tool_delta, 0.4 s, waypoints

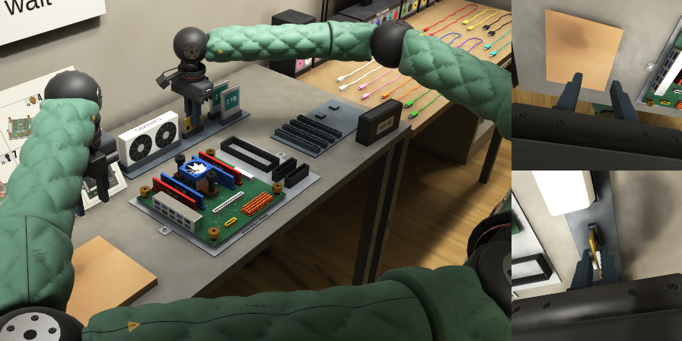R -140 771 1335, -1 100 0, -76 -1 65, 12. L -273 648 819, 1 100 0, 65 -1 76, 42. Camera 823, 2 57 82, 100 -3 0

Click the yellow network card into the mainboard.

R513482388501500500488 L500500500
